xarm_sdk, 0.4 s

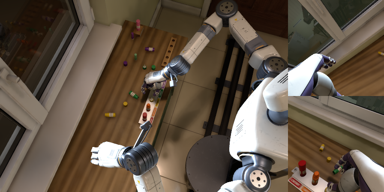R 538 -90 871, 3 36 -93, 98 15 10, 23, tips 15 21 124, 15 74 126, 6 43 74, -10 40 66, -21 39 59. L 539 306 1171, 0 0 -100, -100 0 0, 96, tips 15 12 123, 21 -106 124, 4 -106 125, -13 -107 122, -28 -104 102. Base. Camera 380 467 2144, 13 -38 -92, -94 -33 1
right.set_servo_cartesian([537.8, -89.9, 870.6, 174.1, -20.6, 100.9])
right.set_gripper_position(202)
right.move_thumb(15.2, 20.7, 124.4)
right.move_index(15.2, 73.6, 125.8)
right.move_middle(6.4, 43.5, 74.0)
right.move_ring(-9.9, 40.0, 65.9)
right.move_little(-21.3, 39.2, 59.5)
left.set_servo_cartesian([538.7, 306.5, 1171.5, 180.0, 0.0, -90.0])
left.set_gripper_position(850)
left.move_thumb(15.1, 12.0, 123.1)
left.move_index(21.1, -105.7, 124.2)
left.move_middle(4.0, -106.2, 125.3)
left.move_ring(-12.5, -106.9, 121.5)
left.move_little(-28.1, -104.4, 102.2)
base.move(0.0, 0.0, 0.0)

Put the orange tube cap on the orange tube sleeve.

right.set_servo_cartesian([546.7, -121.6, 864.9, 172.7, -14.2, 125.0])
right.move_thumb(15.3, 20.6, 124.4)
right.move_index(15.2, 73.3, 125.8)
right.move_middle(6.2, 43.0, 73.7)
right.move_little(-20.7, 38.7, 59.8)
left.set_servo_cartesian([538.8, 306.6, 1171.2, 180.0, 0.0, -90.0])
base.move(0.0, 0.1, 0.0)
